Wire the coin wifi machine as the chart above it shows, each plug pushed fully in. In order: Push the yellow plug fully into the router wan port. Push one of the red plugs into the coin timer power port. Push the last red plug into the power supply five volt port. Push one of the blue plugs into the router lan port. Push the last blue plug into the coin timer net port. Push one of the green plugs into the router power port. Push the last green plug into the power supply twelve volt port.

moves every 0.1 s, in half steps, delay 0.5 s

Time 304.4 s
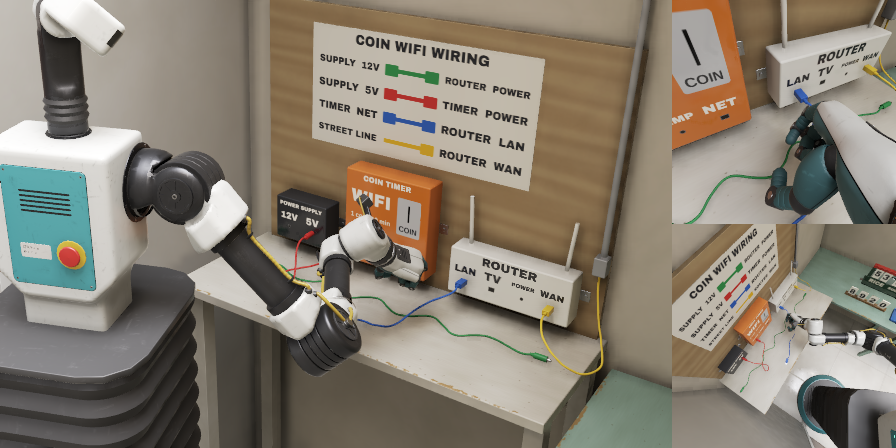C524 R533718662485584552596501527018t517523606i517570608m506543574r490540566l478539559e499689550

R413544510504434502500
R429548510502436501500
R450550509502454501500
R467550507501474503500
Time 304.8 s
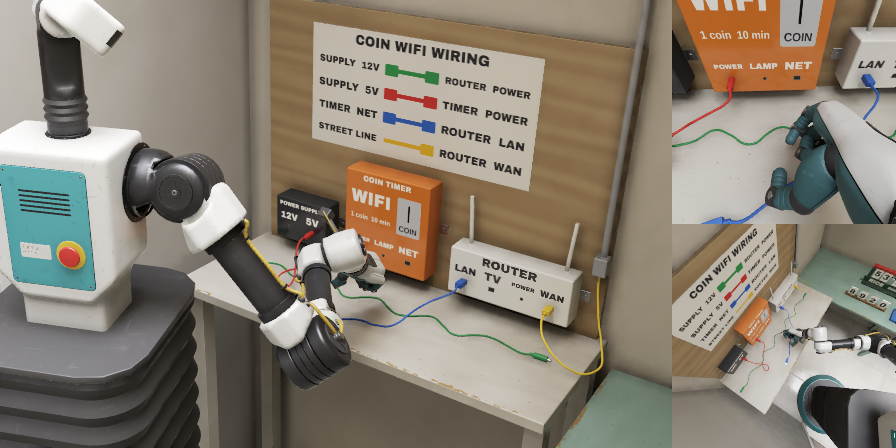C524 R508724663463583542576501565018t517523606i517570608m506543574r490540566l478539559e493693547

R482536504499490502500
R492514502500496500500
hold
hold
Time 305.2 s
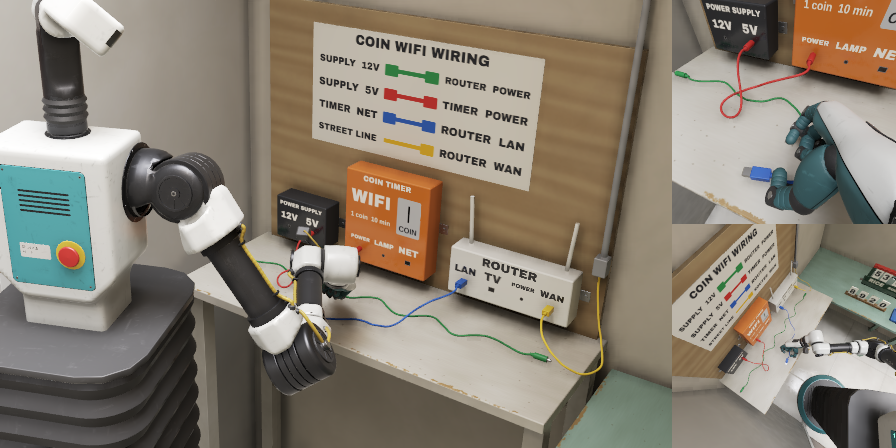C524 R491733664448582523541500591018t517523606i517570608m506543574r490540566l478539559e489697552

hold
hold
R499498502
R501500503
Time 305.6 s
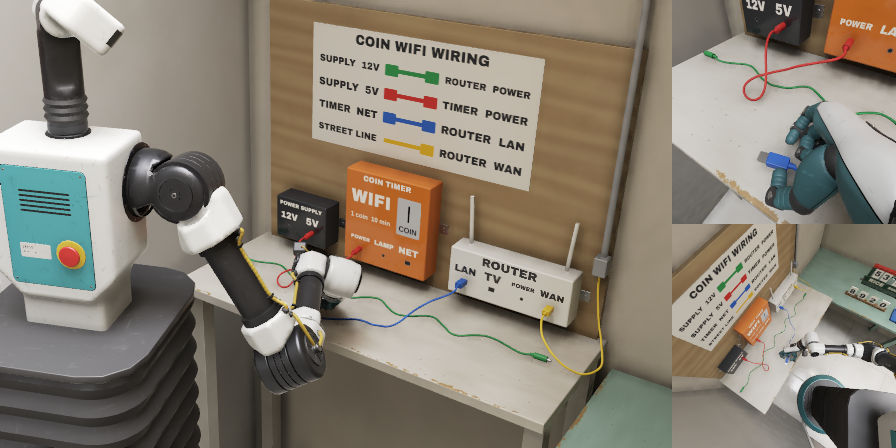C524 R488739664446582519534500594018t517523606i517570608m506543574r490540566l478539559e486699554

hold
hold
hold
R494502499
R491508500500498500500
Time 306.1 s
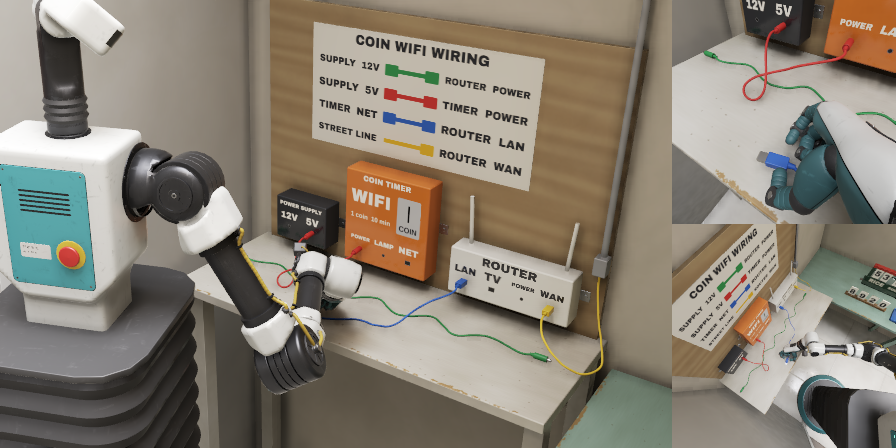C524 R488739664446582519534500594018t517523606i517570608m506543574r490540566l478539559e486699554

R491514500
R496516500
R497516501
R499512502
R499506502
